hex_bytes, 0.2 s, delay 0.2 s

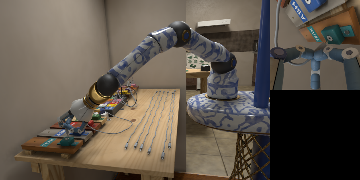R -284 286 674, -73 65 21, 6 37 -93, 1, tips 0 -10 133, 5 3 130, -8 6 134. Base. Camera 395, -1 23 97, 100 6 0

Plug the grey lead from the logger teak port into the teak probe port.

80C811821800800800FFF800800800800800800800800800800800800
